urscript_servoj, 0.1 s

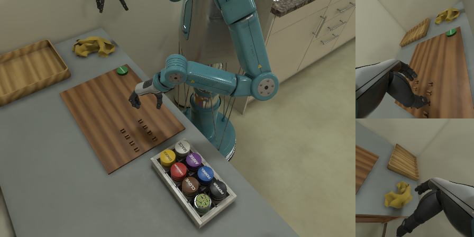R joints 16 21 -12 130 14 -100 22, 429 -228 209, 0 0 -100, 100 0 0, 96, tips 15 -12 123, 21 106 124, 4 106 125. L joints -26 24 18 138 36 -73 -8, 300 312 131, 1 0 -100, -96 26 -1, 58, tips 15 -10 124, 22 -83 125, 5 -83 125. Torso joints 403. Base. Camera 266 938 841, -7 -61 -79, -99 12 0
servoj([0.2707, 0.3683, -0.2067, 2.2665, 0.2374, -1.7443, 0.3925]) # right
rq_move(0) # right
set_thumb([0.015, -0.012, 0.123]) # right
set_index([0.021, 0.106, 0.124]) # right
set_middle([0.004, 0.106, 0.125]) # right
servoj([-0.4538, 0.4178, 0.3116, 2.4034, 0.6348, -1.2774, -0.1483]) # left
rq_move(101) # left
set_thumb([0.015, -0.010, 0.124]) # left
set_index([0.022, -0.083, 0.125]) # left
set_middle([0.005, -0.083, 0.125]) # left
set_torso([0.403])
set_base([0.000, 0.000, 0.0000])

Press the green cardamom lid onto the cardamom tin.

servoj([0.2721, 0.3685, -0.2047, 2.2680, 0.2398, -1.7462, 0.3923]) # right
servoj([-0.3165, 0.3533, 0.1141, 2.4106, 0.4476, -1.3587, -0.0592]) # left
rq_move(99) # left
set_index([0.021, -0.083, 0.125]) # left
set_base([0.000, 0.000, -0.0001])
